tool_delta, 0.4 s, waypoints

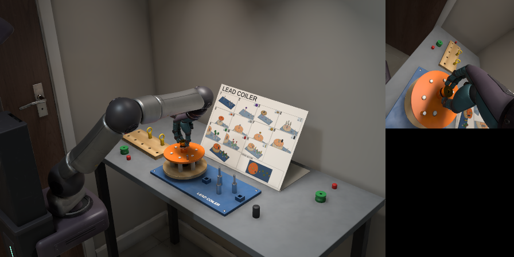R -71 792 1517, 1 100 1, -58 0 81, 28, tips 15 25 124, 24 67 126, 6 68 126, -10 40 66, -21 39 60. Base. Camera 1733, -2 44 90, 100 5 0

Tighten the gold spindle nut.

R500501502500501464481t501511498i499492498m500493498r500500498l500500499
